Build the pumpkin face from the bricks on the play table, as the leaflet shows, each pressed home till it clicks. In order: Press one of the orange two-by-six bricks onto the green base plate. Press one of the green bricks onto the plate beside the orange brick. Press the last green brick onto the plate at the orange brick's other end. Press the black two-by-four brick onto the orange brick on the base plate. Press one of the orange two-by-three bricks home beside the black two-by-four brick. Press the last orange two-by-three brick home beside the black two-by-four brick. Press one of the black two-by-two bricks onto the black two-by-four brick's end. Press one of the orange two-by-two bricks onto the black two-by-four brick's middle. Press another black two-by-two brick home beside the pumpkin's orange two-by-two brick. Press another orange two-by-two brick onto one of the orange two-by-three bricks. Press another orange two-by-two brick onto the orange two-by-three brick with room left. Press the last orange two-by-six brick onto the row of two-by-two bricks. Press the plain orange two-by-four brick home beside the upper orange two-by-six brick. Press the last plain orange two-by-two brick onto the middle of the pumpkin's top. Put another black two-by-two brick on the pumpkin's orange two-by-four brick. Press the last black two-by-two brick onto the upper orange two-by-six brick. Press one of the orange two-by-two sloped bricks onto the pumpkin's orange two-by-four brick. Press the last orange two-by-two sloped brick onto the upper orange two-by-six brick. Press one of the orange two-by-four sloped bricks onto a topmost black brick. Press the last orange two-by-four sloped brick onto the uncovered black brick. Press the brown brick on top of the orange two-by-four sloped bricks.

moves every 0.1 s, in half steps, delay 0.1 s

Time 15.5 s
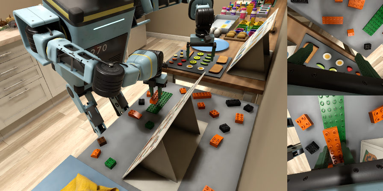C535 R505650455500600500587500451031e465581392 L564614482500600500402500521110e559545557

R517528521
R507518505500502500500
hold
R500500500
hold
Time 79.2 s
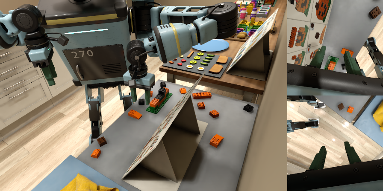C535 R411585394500600500524500403048e337545384 L489620400500600500410500543048e563548414

B548507509
B538506508
B525504505
B511502502
hold
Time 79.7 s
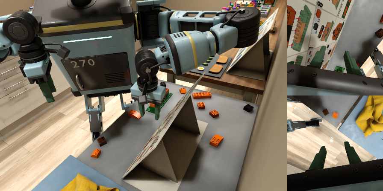C535 R418585376500600501527501404048e343545364 L496620383500600501409500541048e569548400

hold
hold
hold
hold
hold
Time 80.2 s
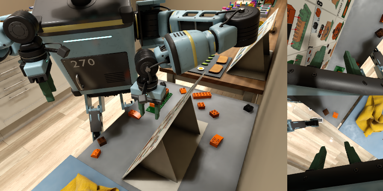C535 R417585376500600500527501404048e343545364 L495620384500600500409500541048e569548399

hold
L501478494
L503450482
L505416468
L510394459500502500500
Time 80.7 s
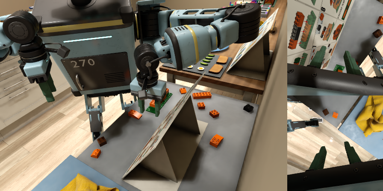C535 R417585376500600500527500404048e343545364 L496613382500600500409500541048e569546400

Re500500500 L529390446e508450526
L551402433500502500500
L577426423500502500500
L593454419500504498500
L604484417
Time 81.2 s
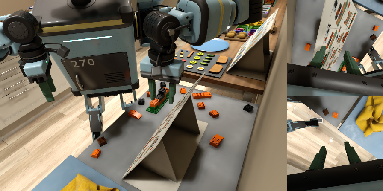C535 R417585377500600500527500404048e343546364 L511587363500600500410499543048e573537409

L606508415500502498500e514514516
L596536412498502500500e504518499
L577560409498504500500e491526478
L548588412e480534459
L520608420498502498500e471536449
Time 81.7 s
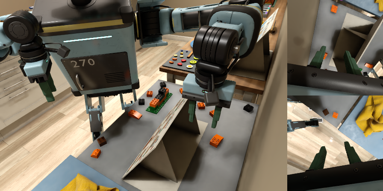C535 R417585377500600500527500404048e343546364 L533597340499600501411499545048e573543406

L497620429498502498500
L484626435498504498500
L479630442
L480630448e451558448
L484624461e455556461
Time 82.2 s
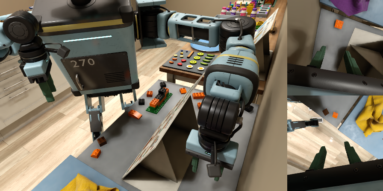C535 R417585376500600500527500404048e343545364 L531629323500600501412499547048e562556391

L488612476e462554470
L492584487498502500500
L496558497
L498524498
hold
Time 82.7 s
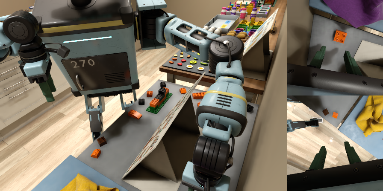C535 R417585376500600500527500404048e343546364 L529648320500600501412500548048e555566386

L498502500
hold
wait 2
L500500502
hold
hold
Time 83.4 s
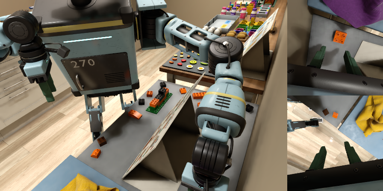C535 R417585377500600500527500404048e343546364 L529649320500600500412500548048e555566386

hold
L490508488500502500500
L479516477500506500500
L474534472500508500500
L478546474500508500500
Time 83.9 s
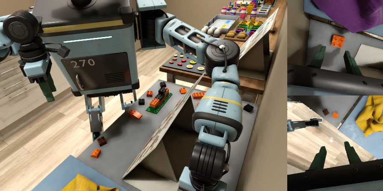C535 R417585377500600500527500404048e343546364 L526652316500600500414500551048e550569383

L486546486500506500500
L495532493498502500460
L500516498498500500460
L500506500500500500460
hold
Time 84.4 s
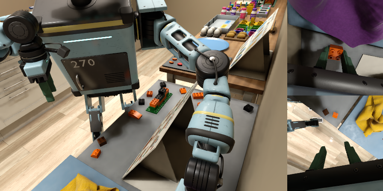C535 R417585377500600500527500404048e343546364 L524659314500600500415500553031e545574381

L500498502
L500478500
L500450498e514466502
L496414497e522446503
L488388498e522436503
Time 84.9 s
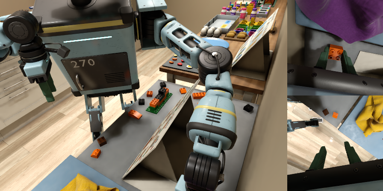C535 R417585376500600500527500404048e343546364 L524652313500600500415500553031e547571381

L464382497e507438497
L439388491500502500500e486444486
L411408488500510500500e462454474
L393426488502518500500
L380440494500528500500
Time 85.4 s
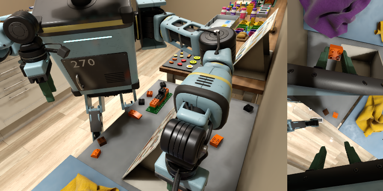C535 R417585376500600500527500404048e343545364 L505622311500600500419500559031e542554377

L377456508500534500500
L383474535500538500500e456482483
L393494565500542500500e477484492
L405510589500544500500e490494497
L412518598502544502500e492500497
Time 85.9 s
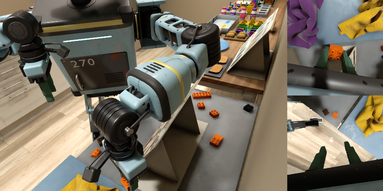C535 R417585376500600501527501404048e343545364 L477617321501600500442501581031e533550373

L414520600502540502500
L412522600502538500500
L410526598500534500500
L415536594500526500500e450514486
L431552579502514500500e451522488
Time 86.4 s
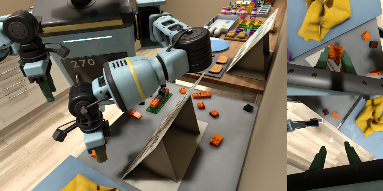C535 R417585377500600500527500404048e343546364 L454623347501600500473501596031e527552371

L449562557
L471558532
L490544511
L500524500
hold
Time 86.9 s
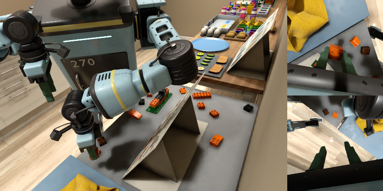C535 R417585376500600500527500404048e343545364 L445637357501600500477500597031e517559369

hold
hold
B497500504
B489501516
B478502532
B467503548
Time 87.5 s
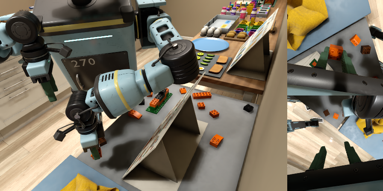C535 R420585378500600501529501404048e345545364 L448637360501600501474499597031e519560373

B459503560
B455503567
B454503569
B455503566
B460502558
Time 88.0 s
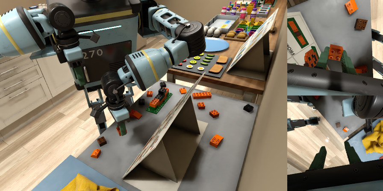C535 R437585399500600500551501414048e366545367 L468637387500600500452500588031e534560413

B469502547
L499502496500500500500 B479502532
L501502494 B490501516
B496502510
B493508519
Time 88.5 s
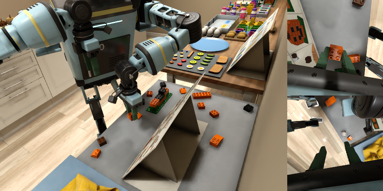C535 R444585412500600500562500421048e380545372 L477637404500600500442500581031e539560443

B485515536
B477520553
B471523564
B469525568
B469525567
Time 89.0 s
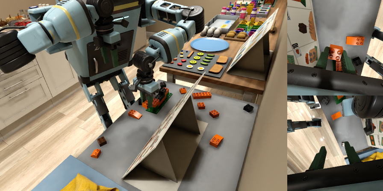C535 R461585428500600500574501433048e402545377 L495637427500600500428500570031e548560471

B472524563
B476520555
B483515541
B490509524
hold
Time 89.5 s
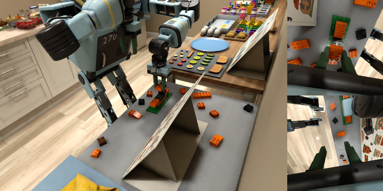C535 R477585453499600500586500449048e433545392 L510637458500600500416500554031e554560517

hold
hold
hold
hold
hold
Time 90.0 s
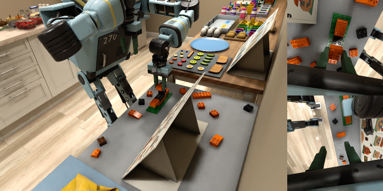C535 R477585452500600500586500449048e433545391 L510637457500600500416500554031e554560516

hold
hold
L498512502
L493522503500498500500
L492524501
L494520499
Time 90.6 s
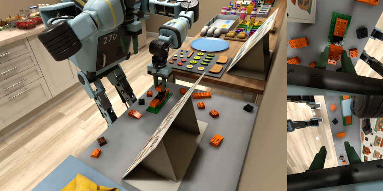C535 R477585452500600500586500449048e433545391 L509640457500600500415500553031e553562516

hold
L500504502
L500500500
hold
hold
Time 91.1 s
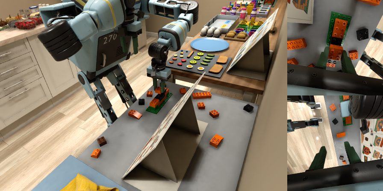C535 R477585452500600500586500449048e433545391 L509642457500600500415500553031e553563516

L500502502
L499506504500498500500
L501514504
L502520502
L502520502
L500516502
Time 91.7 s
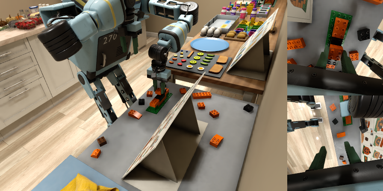C535 R477585452500600500586500449048e433545391 L509645458500600500415500552031e553565516

L500510502
L500508502
L500506500
L500506500
L500510500
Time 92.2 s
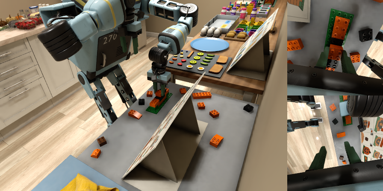C535 R477585452500600500586500449048e433545391 L509648458500600500415500552031e553567516

L500516502
L500520502
L500522502
L500520502
L500518502
L500512502
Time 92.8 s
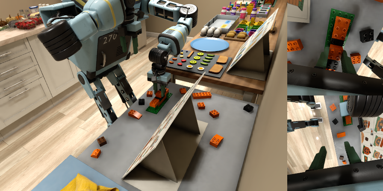C535 R477585452500600500586500449048e433545391 L509649458500600500415500552031e553568516

L500504502
L500502502
hold
hold
hold
L500502500500500500517
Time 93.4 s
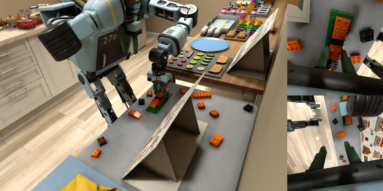C535 R477585452500600500586500449048e433545391 L509649458500600500415500553031e553568516

hold
hold
hold
L500496500
L500476500e502478498
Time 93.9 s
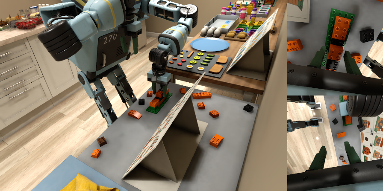C535 R477585452500600500586500449048e433545392 L509649458500600500415500552048e553568516

R502502502 L507454497500498500500
R508516511500496500500 L543446486500488500500
R520534525500492500500 L581454476502476500500
R538558544500486500500 L612482467502464500500
R550576558500480500500 L625512462500456500500e510508516
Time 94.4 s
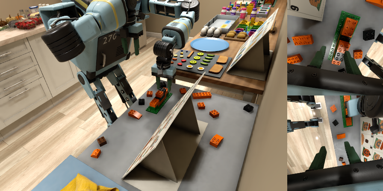C535 R480590456500600500588500453048e440549394 L520638455500600500409500542048e556561520

R554588567500472500500 L631528463500454500500e503518507
R554590569500468500500 L629528463500456500500e495522495
R556592571500464498500 L619530466500462498500
R558592572500462498500 L602530469498470498500
R558594572500462498500 L568530478498482498500
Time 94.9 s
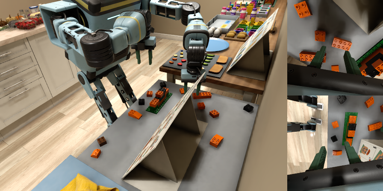C535 R493611472499600500597501476048e457560404 L551644446499600501400499507048e555566519

R558592572500464498500 L538526488498492498500
R556592569500466498500 L515516494
R556590567502468498500
R551584562502474498500 L498500498500500500500
R543574551500480498500
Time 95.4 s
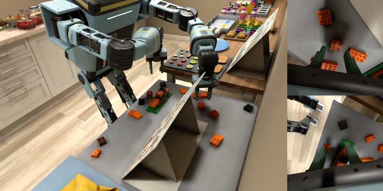C535 R508636491499600500600501508048e473574423 L562649443500600500400500498048e552571516

R529556533500488498500
R516538517 L500500500
R505520505
R502506500500500500500
R500500500
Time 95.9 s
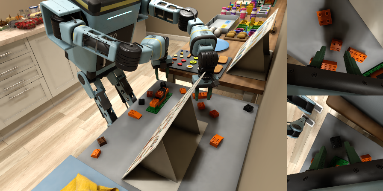C535 R515649499500600500598500518048e477581434 L561649443500600500400500498048e552571516

hold
R500504500
R503526494500502500500
R503550492
R503556492500502500500
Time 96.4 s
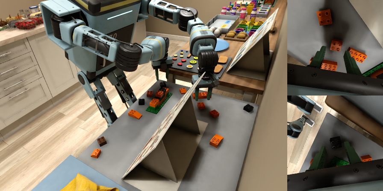C535 R515653498500600500599500517048e476583434 L561649443500600500400500498048e552571516

R503546492500502498460
R501528494500500498460
R500510498500500500460
R500500500500500500468
R500498500
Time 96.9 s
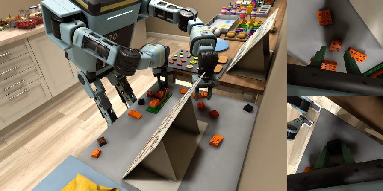C535 R515661497500600500599500516031e475587435 L561649443500600500400500498048e552571516

R496482497
R487464492500504500500
R459454476500514500500
R430452455500524502500
R419454435500534502500
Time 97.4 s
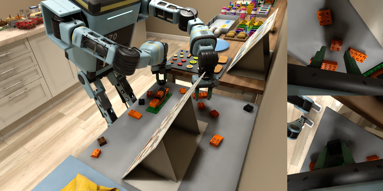C535 R510654493501600500600499510031e471583426 L562649443500600500400500498048e552571516

R421456421500540502500
R444456406500546502500e430470412
R471456396500548500500
R504456391500548500500
R528462393500544502500
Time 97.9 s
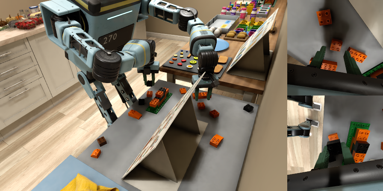C535 R495643473501600500597499475031e457577407 L561649443500600500400500498048e552571516

R541482407500534502500
R537506427500524500500
R523524457500514500500
R509528483498508500500
R503518496
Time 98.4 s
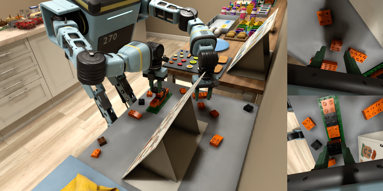C535 R503641451499600500586501448031e447575400 L561649443500600500400500498048e552571516

R502506500500500498500
hold
hold
R496504499500502500500
R494510499
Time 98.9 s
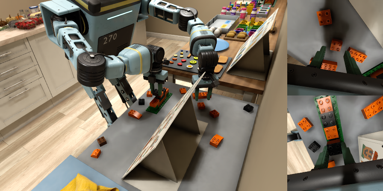C535 R503643451500600500585500448031e447575400 L561649443500600500400500498048e552571516

R496516499
R500520500
R502520502
R501516504
R502510502
